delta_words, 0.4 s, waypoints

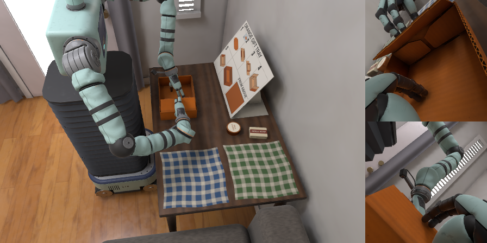R -31 990 841, -6 71 70, -6 -70 71, 54, tips 12 7 104, 18 72 105, 3 75 105. L -42 1049 976, 2 100 -1, -58 2 82, 76, tips 13 5 104, 18 -83 106, 3 -84 105. Base. Camera 1063, -1 79 61, 100 1 0

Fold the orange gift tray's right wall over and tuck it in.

R right 1 down 3 away 4 tipnear 8 tipright 1 open 2t501499500i500501500m500501501 L down 5 tipaway 1 tipleft 1 open 1t501500500i500500500m500496501 B500500500
